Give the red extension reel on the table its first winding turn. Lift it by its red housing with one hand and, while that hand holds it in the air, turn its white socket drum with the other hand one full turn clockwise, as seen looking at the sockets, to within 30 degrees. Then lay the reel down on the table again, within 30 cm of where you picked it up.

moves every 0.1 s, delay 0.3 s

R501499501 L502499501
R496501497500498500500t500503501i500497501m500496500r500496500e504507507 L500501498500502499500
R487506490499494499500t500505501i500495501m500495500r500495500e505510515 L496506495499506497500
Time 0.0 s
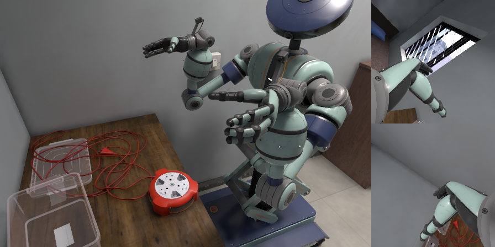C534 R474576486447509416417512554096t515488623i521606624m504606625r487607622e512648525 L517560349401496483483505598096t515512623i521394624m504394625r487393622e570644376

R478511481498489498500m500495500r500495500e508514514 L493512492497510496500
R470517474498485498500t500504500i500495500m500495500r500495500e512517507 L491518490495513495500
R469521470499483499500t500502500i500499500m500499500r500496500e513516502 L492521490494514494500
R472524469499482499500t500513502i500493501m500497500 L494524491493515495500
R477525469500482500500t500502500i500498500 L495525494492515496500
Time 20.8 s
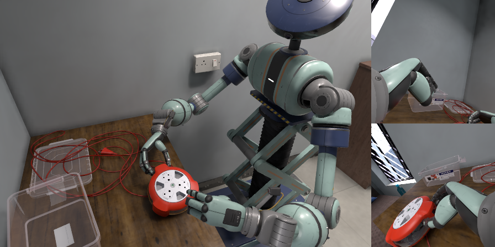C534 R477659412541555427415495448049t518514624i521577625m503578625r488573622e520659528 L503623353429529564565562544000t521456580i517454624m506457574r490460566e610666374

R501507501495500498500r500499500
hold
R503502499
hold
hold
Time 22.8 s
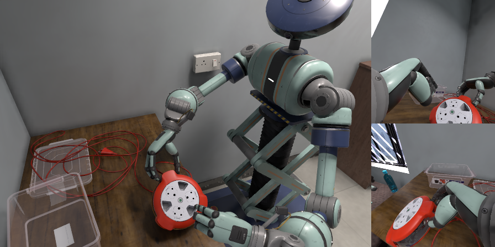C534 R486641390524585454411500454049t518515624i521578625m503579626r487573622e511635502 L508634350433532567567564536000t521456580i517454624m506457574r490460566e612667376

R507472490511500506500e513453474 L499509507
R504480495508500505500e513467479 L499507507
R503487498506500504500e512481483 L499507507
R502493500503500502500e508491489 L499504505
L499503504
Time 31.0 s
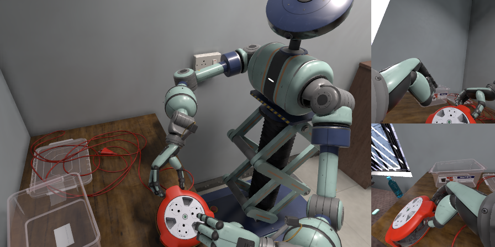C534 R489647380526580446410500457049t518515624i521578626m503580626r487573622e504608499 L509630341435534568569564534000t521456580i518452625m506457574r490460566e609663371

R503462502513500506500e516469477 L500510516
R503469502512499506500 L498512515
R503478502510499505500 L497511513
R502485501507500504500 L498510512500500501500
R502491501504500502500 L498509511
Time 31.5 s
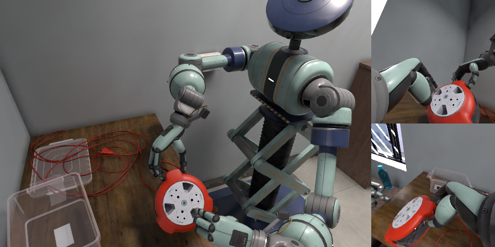C534 R490627381515594470410500457049t519515624i521578626m503580626r487573622e511588489 L508636350434533568568565535000t521456580i518452625m506457574r490460566e611668377

R502495501502500501500 L499507508
L500504505
hold
L501499501
hold
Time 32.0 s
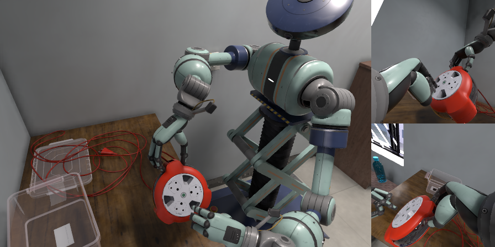C534 R490622381510597480410500457049t519515624i521578626m503580626r487573623e514584485 L507641354434532568567565535000t521456580i518452625m506457574r490460566e611671381

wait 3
R501499503
hold
R501498502
hold
hold
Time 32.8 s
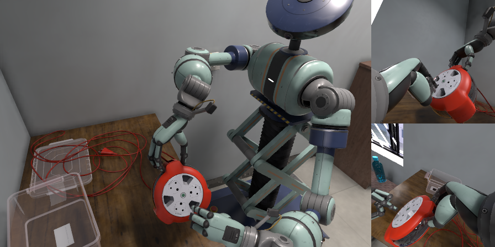C534 R489623381510598480410500457049t519515624i521578626m503580626r487573623e514584485 L507642355434533568567565535000t521456580i518452625m506457574r490460566e611671381

L504502505499501497500
L506505509498502494500
L503507512498502495500
L498509513
L497508512500500500500
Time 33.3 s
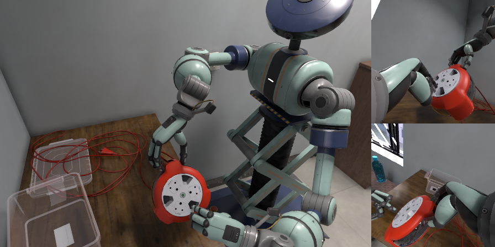C534 R489623381510598480410500457049t519515624i521578626m503580626r487573623e514584485 L508643357436537568571563533000t521456580i518452625m506457574r490460566e613671380

L497505509
L497503503
L495503498
L491502494
L488502493
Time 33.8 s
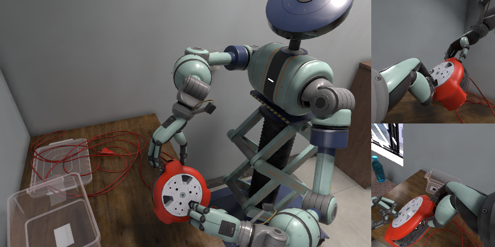C534 R489623381510598480410500457049t519515624i521578626m503580626r487573623e514584485 L506647361437538568572561532000t521456580i518452625m506457574r490460566e613673383

L489500495i499499500
L492499497
L496498499
hold
hold
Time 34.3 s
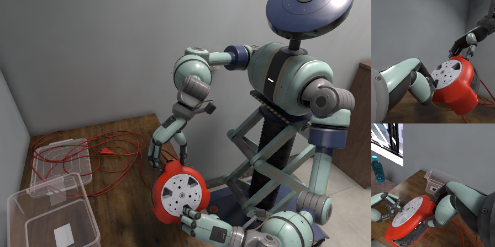C534 R489623381510598480410500457049t520515624i521578626m503580626r487573622e514584485 L500648358438538568572561532000t521456580i518454624m506457574r490460566e607670381

hold
L506499502
L509500504i499496501
L507500503i499497501
Li500498501
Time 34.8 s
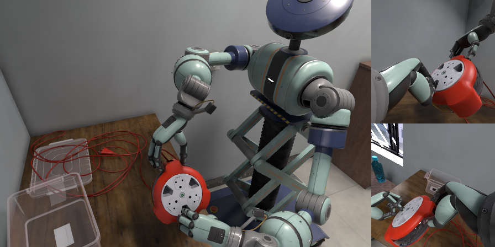C534 R489623381510598480410500457049t519515624i521578626m503579626r487573622e514584485 L500648358438538568572561532000t521456580i518454624m506457574r490460566e608671381

L502499501i500498501
hold
hold
R502500502497500499500 L501498498498500499500
R502504502494500498500 L501499495495500498500
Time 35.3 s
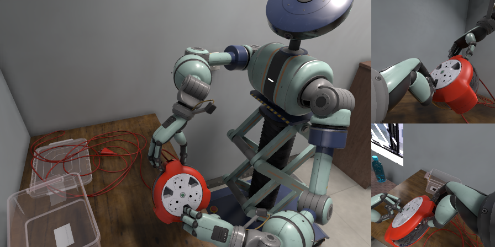C534 R489623381510598480410500457049t519515624i521578626m503579626r487573622e514584485 L501649359438538568572561532000t521456580i517452625m506457574r490460566e609671382

R501511502490500496500 L501503492491500497500
R501519501488500495500 L502508490489499497500
R501525501487500495500 L504513490488499496500
R502529501487500494500 L505517490488499496500
R501530501487500494500e492533512 L505518492488499496500i499499500
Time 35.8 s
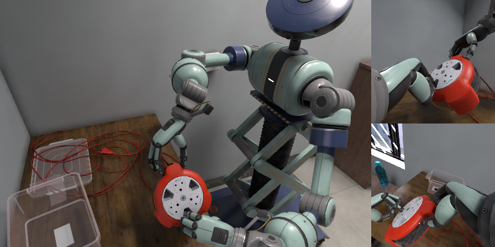C534 R489628381514594468410499457049t519515624i521578626m503579626r487573622e509590491 L501651355439548563574562525000t521456580i518453624m506457574r490460566e609669378

R501531501487500495500e494533512 L504518493488499496500
R500529503486500495500 L503514495488499496500
R499525505487500494500 L503511497488499496500i499498501
R498520506487499494500 L502505500487500496500
R499517508486499495500 L501501502487500495500i499497501
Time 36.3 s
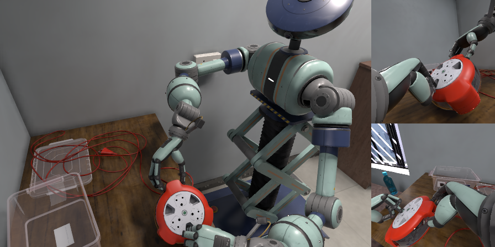C534 R489645380522582448410497457049t519515624i521578626m503579626r487573622e504607500 L503661350443566549579560512000t521456580i517454624m506457574r490460566e612667375

R499516509486500495500 L500500504488499495500
R498517509487500494500r501501499 L500501505488499495500
R498518508487499494500 L500501506488499495500i500502499
R499518508486499495500r501501498e506527510 L500502506487499495500
R500519507487500495500r502501499e509527507 L500503506488499495500
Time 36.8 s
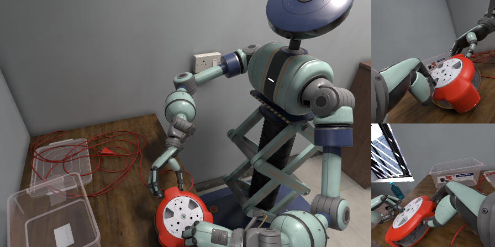C534 R488654383529567432410495457049t519515624i521578626m503579626r487573622e503621508 L503663350448579533583555501000t521456580i517450625m506457574r490460566e615665372

R500520506488500495500r501500500 L500504506488499495500i500504499
R500520504489499496500r501499502 L500505504489499495500
R501516502491499496500r499498502 L501506503492499496500i501505498
R503510501494500497500r499499501 L501505502494500497500
R504505501496500498500r498499500 L502505501496500498500i501505498
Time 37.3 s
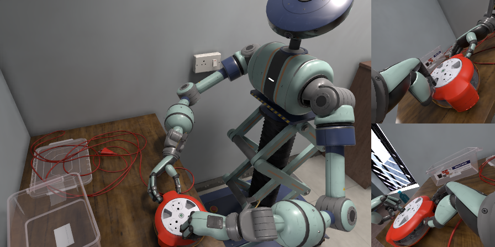C534 R486665386537544418410493456049t519515624i521578626m503580626r489574621e509640517 L502664352456589510589545489000t521456580i517449626m506457574r490460566e617662369

R504502500r498498500
R503500500 Li501506498
Rr500498500 L501505500
Rr501498500 Li501507498
Rr503499500
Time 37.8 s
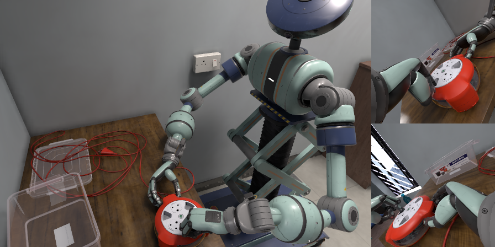C534 R486668386538538416410493457049t518515624i521578626m503580626r486573622e511645517 L503664353457590504589543487000t521456580i517449625m506457574r490460566e617661368

Li501507498
R503499500r502501500 Li501507497
R503499499
hold
Li501504498
Rr499500500 Li500503499
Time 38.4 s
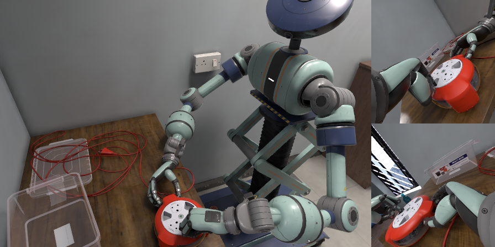C534 R486668386538538416410493457049t519515624i521578626m503580626r488573621e511645517 L502664353457590504589543487000t521456580i517452624m506457574r490460566e617661368

Rr499500501
L502503500i500503499
L502499500i501505498
Rr501499500 L501495500
L501491500
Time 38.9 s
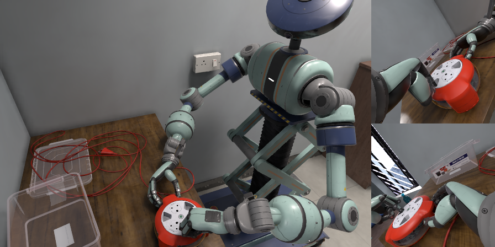C534 R486668386538538416410493457049t518515624i521578626m503580626r487573621e511644516 L502664353457590504589543487000t521456580i517452624m506457574r490460566e617661368

L501487501
Rr501498499 L501485502i500502499
Rr502498499 L501481501
L502475499i499497502
L503478499i499495502
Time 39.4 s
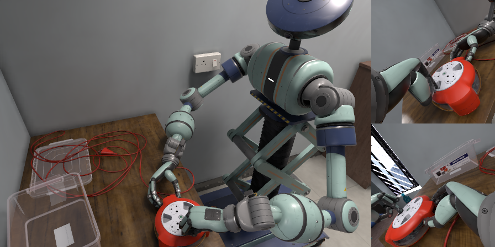C534 R486668385538538416410493456049t519515624i521578626m503580626r487574622e511644516 L502660353458591505590542487000t521456580i518457623m506457574r490460566e616659366

L502489500i499495502
hold
Li500500501
hold
Li500501500
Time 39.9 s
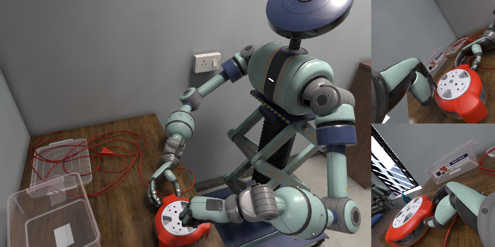C534 R486668385538538416410493456049t519515624i521578626m503580626r489573621e511644516 L503652353458591505590542487000t521456580i517453624m506457574r490460566e614656364

Li500499500
hold
hold
Li500501500
L502499500i500502500
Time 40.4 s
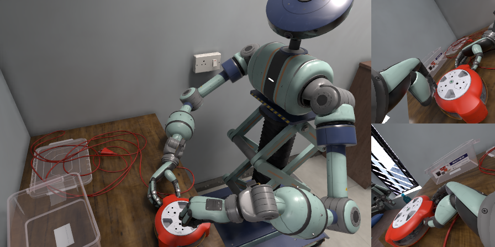C534 R486668385538538416410493456049t519515624i521578626m503580626r489573621e511644516 L502652353458591505590542487000t521456580i517453624m506457574r490460566e614656364

R504493500503500502500 L504499498503500501500i500501500
R504487499507501503500 L507499496507500503500i500499500
R505480498511501504500r498501501 L509499493511501504500
R506475496513500505500r496501502 L509499490514501505500
R506475494514500506500r495501503e485456482 L508499489514501506500i500498501
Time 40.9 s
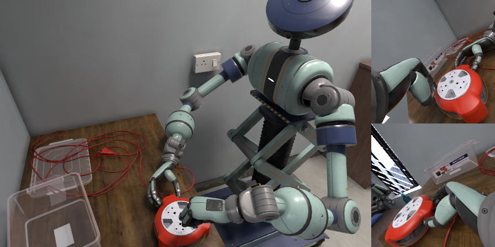C534 R486667385537541417410493457049t519515624i521578626m503580626r489573621e510642516 L503652352457590508589543488000t521456580i517453624m506457574r490460566e615657364

R507476493515501506500r496501502 L507501490514501506500i500498501
R507476492515501506500r500500501 L508502491515501506500
R508477491515500506500r503500499 L508502492515501506500
R507476492515500506500 L507502494515500506500
R506474494515500506500 L505499497515500506500
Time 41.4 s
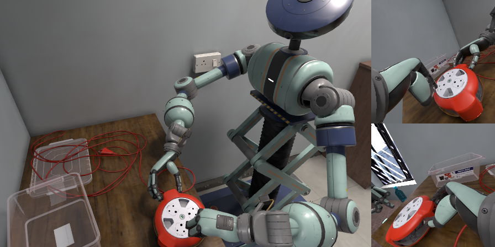C534 R487656383531562428410495457049t519515624i521578626m503580626r484574623e504626511 L506652348450582528585553498000t521456580i518453624m506457574r490460566e616660366

R505469497516500506500e508462474 L504493501515501506500
R505463500516500506500e509460475 L502486505515501505500
R504458501515500506500r501498499e513463475 L501481508514501504500
R504458502514500506500r502497498e515469477 L501480510514501505500
R503464502513500506500r503496498e517474477 L500484511513501505500
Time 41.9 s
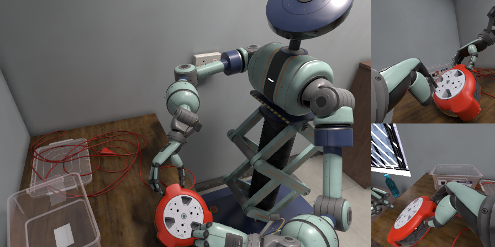C534 R489644380522583449410498457049t518515624i521578626m503580626r487574622e505605499 L509651346442564550578561513000t521456580i518452625m506457574r490460566e615664371

R502472502511500505500r503494498 L500489511511500504500
R502482502509500504500r502493499 L500496510510500503500
R502488501507500503500r500492499 L501498508508500503500
R502493501504500501500 L501500505504500502500
L502500502501500501500
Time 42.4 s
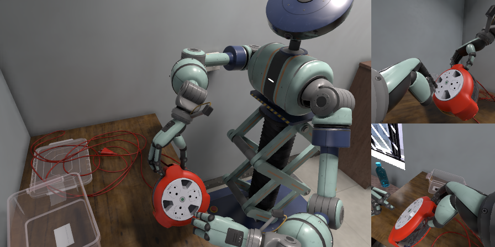C534 R489625381512596473410499457049t519515624i521578626m503579625r489574621e512586488 L508642351438545565574562527000t521456580i518452625m506457574r490460566e613667375

hold
hold
hold
hold
hold
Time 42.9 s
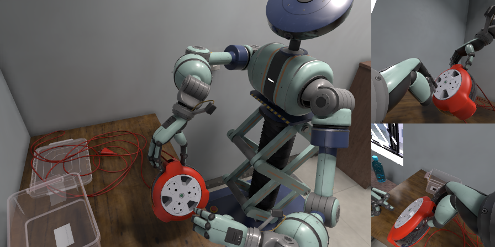C534 R489623381510597480410500457048t520515624i521578626m503579625r489574621e515583485 L508642353437538568572562532000t521456580i518452625m506457574r490460566e612669378

R502497503
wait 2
R502498501
hold
L500502506503501500500
L497509515509502501500
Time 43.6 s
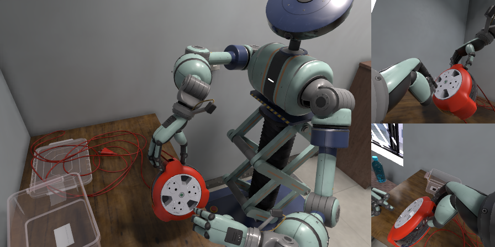C534 R489622381510597480410500457048t520515624i521578626m503579625r489574621e514583485 L508642353437538568572562532000t521456580i518452625m506457574r490460566e612669378

L495514521511501501500
L495512520506500501500
L497508516
L498505512
L497503507
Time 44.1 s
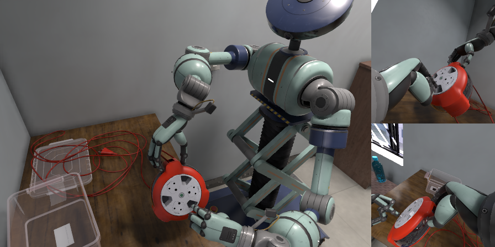C534 R489623381510597480410500457048t520515624i521578626m503579625r489574621e514583485 L506646360438530573572558538000t521456580i518452625m506457574r490460566e612673383

L496503501
L494503497
L491502495i499500500
L489501494
L487500495i499499500
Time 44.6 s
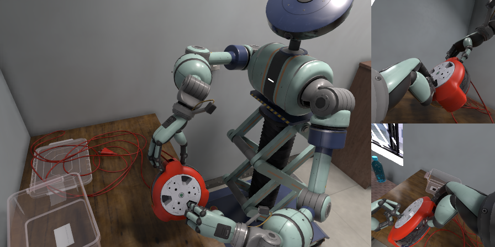C534 R489623381510598480410500457048t520515625i521578626m503579625r489573621e514583485 L503650363438529573572558538000t521456580i518453624m506457574r490460566e610674386

L487498496500500500500
L487495497
L487493498
L488491499i499497501
L489489501
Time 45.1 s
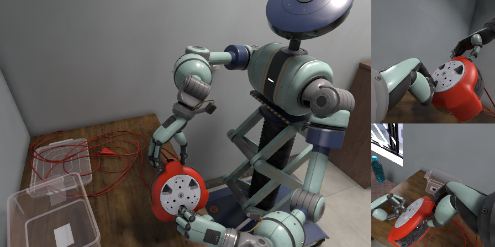C534 R489623381510598480410500457048t521515625i521578626m503579625r488573621e514583485 L497650360438529573572558537000t521456580i518455624m506457574r490460566e604672384

L490488503
L492488504i499496501
L495489504i499495502
L498492503
L500495502
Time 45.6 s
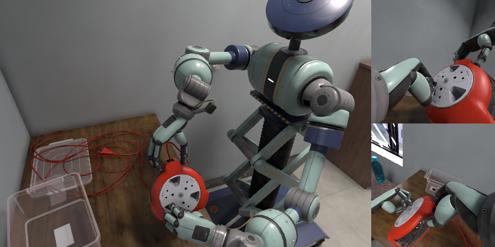C534 R489622381509598480410500457048t521515624i521578626m503578625r488573621e514583485 L489645360438529573572558538000t521456580i518455624m506457574r490460566e597669382

Li499495502
hold
Li499495501
Li499497501
L502498499i499495502
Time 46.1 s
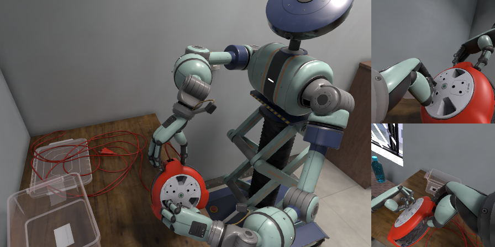C534 R489622381510597480410500457048t521515624i521578625m503578625r488573621e514583485 L488643361438529573572558538000t521456580i517452625m506457574r490460566e597668382

L503496496i499494502
L505493492i499499500
L506491489i500501500
L506491487i499500500
L506491487i501504499
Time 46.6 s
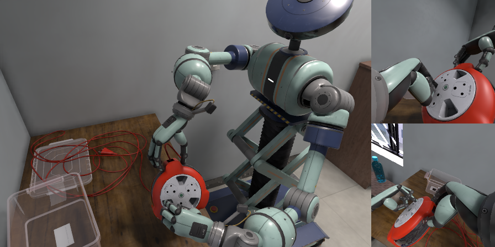C534 R489623381510597480410500457048t521515624i521578625m503578625r489573621e514583485 L489642359438529573572558538000t521456580i516447626m506457574r490460566e597667381

L506493490
L504495496
hold
hold
hold
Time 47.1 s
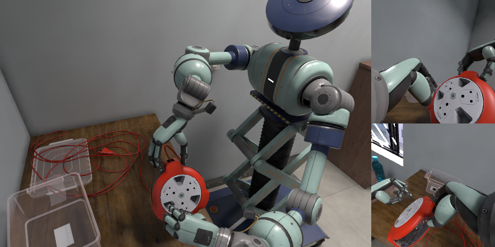C534 R489623381510597480410500457048t521515624i521578625m503578625r489573621e514583485 L491638353438529573572558538000t521456580i517451625m506457574r490460566e597664377

hold
L501508507
L500517512
L499515514
L498508513
L498505512
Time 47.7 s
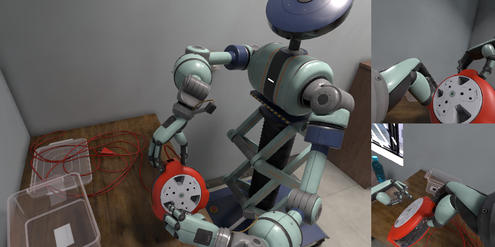C534 R489623381510597480410500457048t521515624i521578625m503578625r489573621e514583485 L491642355438529573572558538000t521456580i517452625m506457574r490460566e597666379

L499504508
L503505503
L508506500
L510506500
L510505501
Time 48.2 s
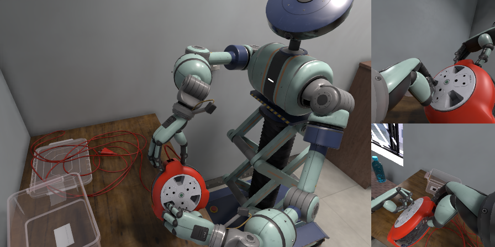C534 R489623381510597480410500457048t521515624i521578626m503578625r489573621e514583485 L489646360438529573572558538000t521456580i517452625m506457574r490460566e597669382

L509504501
L508502501i500501500
L506501501
L504500501
hold
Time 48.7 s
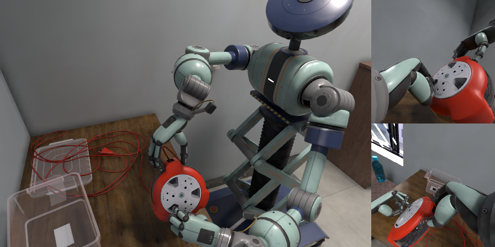C534 R489623381510598480410500457048t521515624i521578626m503578625r489573621e514583485 L494649360438529573572558538000t521456580i517452625m506457574r490460566e601671384

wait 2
Li499501500
hold
L502497498
L502494494
R502498502499500500500 L504492490i499499500
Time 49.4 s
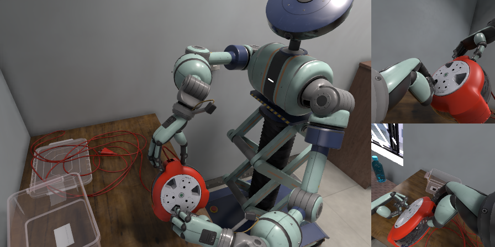C534 R489623381510598480410500457048t521515624i521578626m503578625r489573621e514583485 L495650360438529573572558538000t521456580i517452624m506457574r490460566e602671384

L506492488i500498501
L506491487i500498501
L506491487
L505494492
L503497498
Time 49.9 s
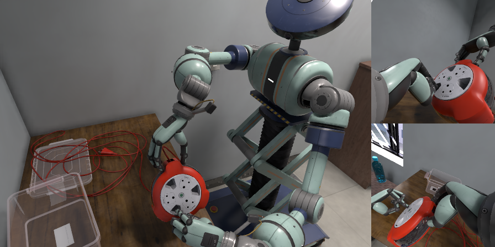C534 R489623381510597480410500457048t521515624i521578625m503578625r489573621e514583486 L496647355438529573572558538000t521456580i518454624m506457574r490460566e601669380

hold
hold
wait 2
R501500501497500499500 L504495495
R501504502494500498500 L506490487
R501512502491500497500 L508485480
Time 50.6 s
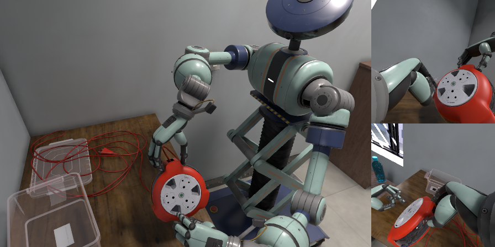C534 R489623381510597480410500457048t521515624i521578625m503578625r489573621e514583486 L497645352438529573572558538000t521456580i518452625m506457574r490460566e601667379

R502519501488500496500 L510483477
R501525501487500495500 L511482476
R501529501487500495500e489531512 L510480476
R501531501487500495500 L510480476
R501531502487499495500 L510480477
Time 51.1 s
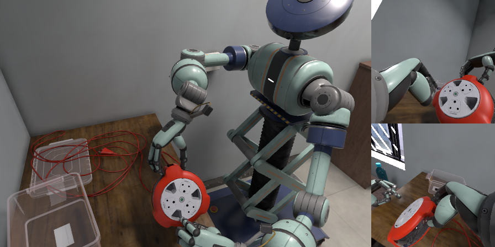C534 R489629381514593466410498457048t521515624i521578626m503578625r489573621e508592493 L500639342438529573572558538000t521456580i518452625m506457574r490460566e600661372

R500529503487499495500 L510482479
R499525504486500495500 L509483482
R499521506486500495500 L507486486
R499519508487499496500e499530515 L506490490
R499519509487499496500 L504494495
